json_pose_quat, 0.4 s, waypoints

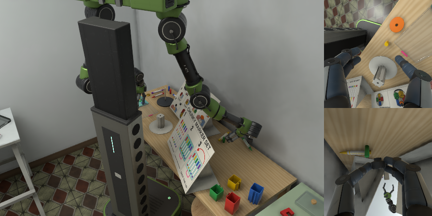R 344 -456 93, 2 66 -75, -100 3 0, 25, tips 0 -22 145, 12 21 146, -12 20 146. L 277 176 150, -26 -5 -96, 95 16 -27, 79, tips 0 49 145, 12 -48 147, -12 -47 147. Base. Camera -912 -845 1169, 68 48 -56, 56 -83 -3
{"right": {"position": [0.344, -0.456, 0.093], "rotation": [0.253, -0.650, 0.673, 0.244], "gripper": 0.025, "thumb": [0.000, -0.022, 0.145], "index": [0.012, 0.021, 0.146], "middle": [-0.012, 0.020, 0.146]}, "left": {"position": [0.277, 0.176, 0.150], "rotation": [0.087, -0.640, -0.757, 0.104], "gripper": 0.079, "thumb": [0.000, 0.049, 0.145], "index": [0.012, -0.048, 0.147], "middle": [-0.012, -0.047, 0.147]}, "base": [0.000, 0.000, 0.000]}

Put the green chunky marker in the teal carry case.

{"right": {"position": [0.345, -0.456, 0.076], "gripper": 0.010, "thumb": [0.000, -0.013, 0.142], "index": [0.012, 0.014, 0.144], "middle": [-0.012, 0.012, 0.144]}, "left": {"position": [0.278, 0.176, 0.133], "rotation": [0.087, -0.640, -0.757, 0.103], "gripper": 0.080, "thumb": [0.000, 0.050, 0.145], "middle": [-0.012, -0.048, 0.147]}}
